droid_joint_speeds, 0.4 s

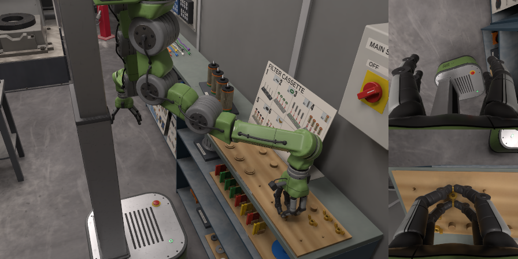R joints 44 1 54 38 137 115 5, 402 -541 798, -6 -6 -100, -4 100 -6, 0, tips 18 -7 147, 18 7 147, -18 7 146, -18 -8 146. L joints 92 -12 -7 95 28 -92 94, 74 432 607, 0 0 -100, 93 -36 0, 126, tips 18 74 147, 18 -74 147, -18 -74 147, -18 74 147. Torso joints 711. Base. Camera -165 -1128 1622, 31 76 -57, 93 -36 3

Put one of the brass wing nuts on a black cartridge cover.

[-0.15, -0.29, 0.40, 0.14, -0.23, 0.39, -0.15, 1.00, 0.000, 0.000, 0.000, 0.000, 0.000, 0.000, 0.000, 0.000, 0.000, 0.000, 0.000, 0.000, 0.00, 0.00, 0.00, 0.00, 0.00, 0.00, 0.00, 0.00, 0.000, 0.000, 0.000, 0.000, 0.000, 0.000, 0.000, 0.000, 0.000, 0.000, 0.000, 0.000, 0.000, 0.000, 0.000, 0.000]
